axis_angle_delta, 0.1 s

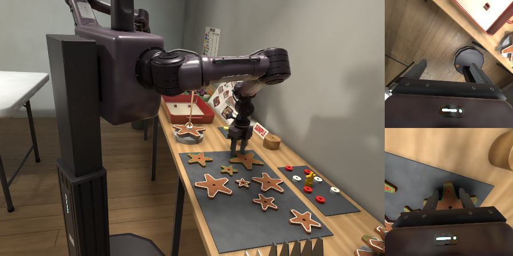R 494 -221 24, -1 -5 -100, 99 -12 0, 51. L 384 403 255, 0 0 -100, 5 -100 0, 110. Base. Camera -368 -758 555, 66 64 -40, 72 -68 10

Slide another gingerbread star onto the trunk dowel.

right position: 0.0 0.0 -0.5; rotation: -0.55 -0.53 0.64 0.1
left position: 0.0 0.0 0.0
base: 0.0 0.0 0.0
